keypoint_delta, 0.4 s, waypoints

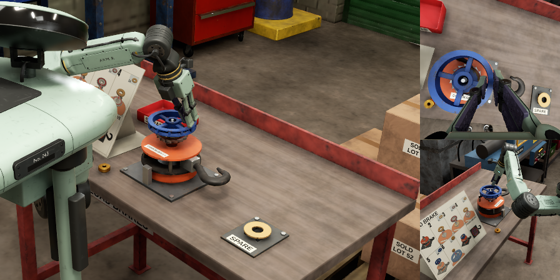R -17 809 1679, 32 91 24, 82 -14 -55, 13. Base. Camera 1009, 2 46 89, 100 -5 0

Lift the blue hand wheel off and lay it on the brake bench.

R498498562393516461455524424 B500500500
